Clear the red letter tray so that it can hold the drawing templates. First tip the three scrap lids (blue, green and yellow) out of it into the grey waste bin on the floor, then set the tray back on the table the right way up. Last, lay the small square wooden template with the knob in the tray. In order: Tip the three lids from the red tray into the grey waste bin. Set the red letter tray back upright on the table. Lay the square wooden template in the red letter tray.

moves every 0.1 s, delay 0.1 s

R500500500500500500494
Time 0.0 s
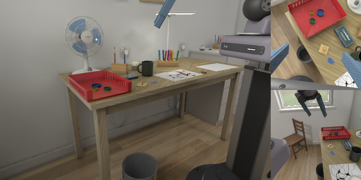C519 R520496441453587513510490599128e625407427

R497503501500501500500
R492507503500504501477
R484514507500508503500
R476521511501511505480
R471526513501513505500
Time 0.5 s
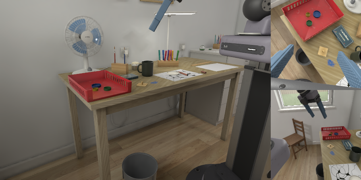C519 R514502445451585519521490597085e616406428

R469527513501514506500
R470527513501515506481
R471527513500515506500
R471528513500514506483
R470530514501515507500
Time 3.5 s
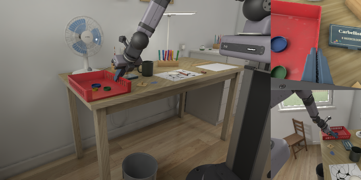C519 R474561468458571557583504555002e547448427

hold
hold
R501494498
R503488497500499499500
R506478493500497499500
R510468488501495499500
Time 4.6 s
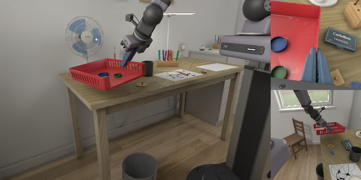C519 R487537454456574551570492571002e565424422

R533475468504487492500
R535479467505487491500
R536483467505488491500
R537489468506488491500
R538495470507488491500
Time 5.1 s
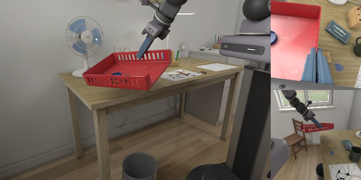C519 R506527436457576549547473584002e583413417

R538501473509489490500
R537507475510490489500
R536514478510491489500
R536518480511492490500
R535520482511492490500
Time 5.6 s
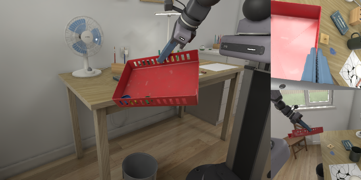C519 R527532423463574557523448582002e586415406

R534522483511493490500
R533523485512494490500
R531522486512494490500
R526519487510495492500
R521515490508496494500
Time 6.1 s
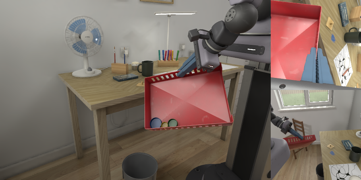C519 R544544414468565569502428569002e583426387

R512508495
R504502498500499499500
hold
hold
R500500500
R500502500
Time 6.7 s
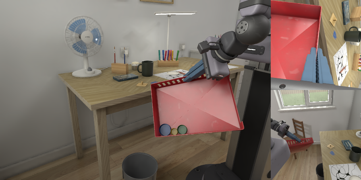C519 R547546413469564570499426567002e584429383

R500507500e500507501
R500513500e501513502
R500517500e501518502
R500521500e499521500
R500525500e498524497
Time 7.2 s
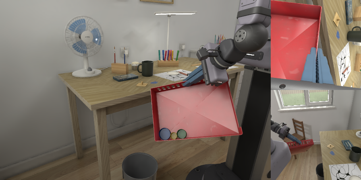C519 R547553413469564570499426567002e584437383

R500523500e498522498
R500518499e500518501
R500517499e501518502
R500519500e501519501
R500520500e500520500
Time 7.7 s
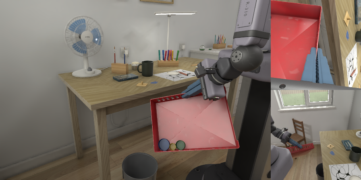C519 R547565413469564570499426567002e583448382

R501519500e500519501
R501517500e501518502
R500518500e501519501
R500520500e500520500
R500519499e500519501
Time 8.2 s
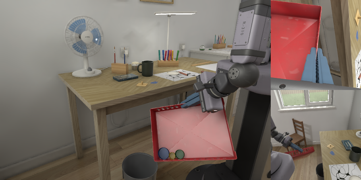C519 R547576413469564570499426567002e583460382

R500518499e501518502
R500519500e501519501
R500520500e500520500
R500519500e500519501
R500519500e501519501
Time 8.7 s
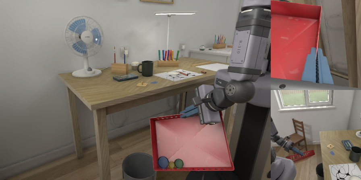C519 R547587413469564570499426567002e583471382

R501518500e501519501
R501516499e502517502
R500511499e503513505
R500506500e502507504
R500501500
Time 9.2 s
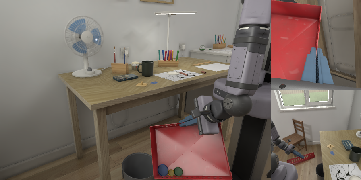C519 R547596413469564570499426567002e584479383

hold
hold
hold
R500500500
R498501503501500499500
R493502508502499498500
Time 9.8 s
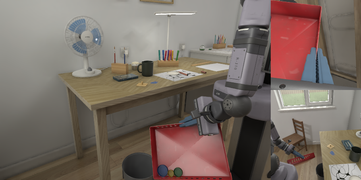C519 R547596413469564570499425567002e583479383

R485504517505498497500
R477506527508496495500
R471509534511495494500
R468510537512495493500
R467510539512495493500
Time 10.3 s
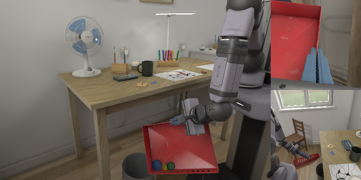C519 R535600427470555578488417554002e569488385

R466510540512494493500
R466511539513494493500
R467511538513495494500
R469509532513495494500
R472507520514496493500
